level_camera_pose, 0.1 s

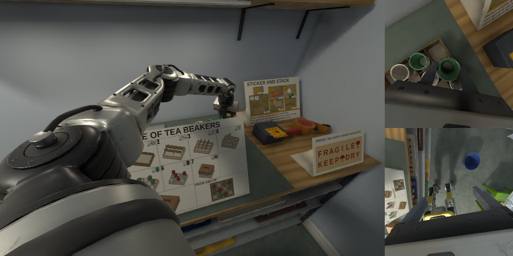R 365 125 -38, 0 100 0, 61 0 -79, 110. L 179 395 630, 21 91 35, 87 0 -50, 51. Base. Head 52 36. Camera 527, 0 59 80, 100 0 0
R591531240500600500561500421110 L545599407521591535587500450051 B500500500 E500500

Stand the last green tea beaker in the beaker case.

L545607407521591536587500450046
